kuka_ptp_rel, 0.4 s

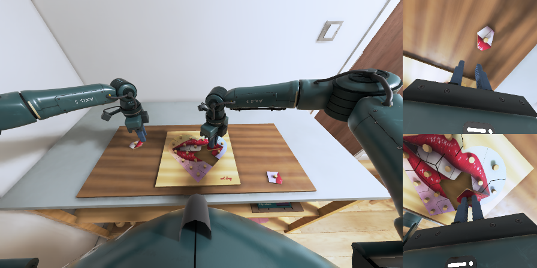R joints 95 21 -108 88 -85 74 20, 483 -63 77, 1 0 -100, 73 -69 0, 11. L joints 93 42 -102 85 -87 80 144, 523 234 90, 0 0 -100, 98 19 0, 27. Torso joints 366. Base. Camera 111 -3 498, 71 -2 -70, -3 -100 0

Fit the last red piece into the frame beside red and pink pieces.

R: PTP_REL {A1 -0.23, A2 -5.45, A3 -0.04, A4 -1.06, A5 0.60, A6 -0.17, A7 39.17}
R: GRIP(0.0)
L: PTP_REL {A1 -0.85, A2 3.06, A3 0.30, A4 -5.38, A5 0.48, A6 0.01, A7 -1.28}
